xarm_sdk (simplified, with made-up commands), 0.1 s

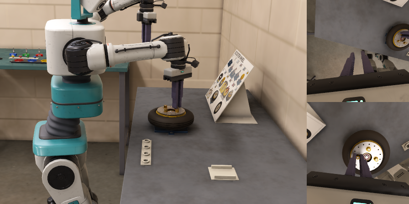R 465 39 945, 1 0 -100, -85 -52 0, 12. L 384 335 1150, 0 0 -100, 20 -98 0, 24. Base. Camera -2 -1583 1486, 21 93 -30, 98 -21 2
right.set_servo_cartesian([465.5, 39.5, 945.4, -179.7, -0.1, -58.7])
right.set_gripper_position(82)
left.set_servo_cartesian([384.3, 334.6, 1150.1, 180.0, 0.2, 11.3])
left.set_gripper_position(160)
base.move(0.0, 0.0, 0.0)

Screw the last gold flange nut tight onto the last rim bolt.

right.set_servo_cartesian([463.5, 39.8, 944.4, -179.7, -0.1, -74.7])
right.set_gripper_position(2)
left.set_servo_cartesian([384.1, 334.5, 1150.4, 180.0, 0.2, 11.3])
base.move(0.0, 0.1, 0.0)
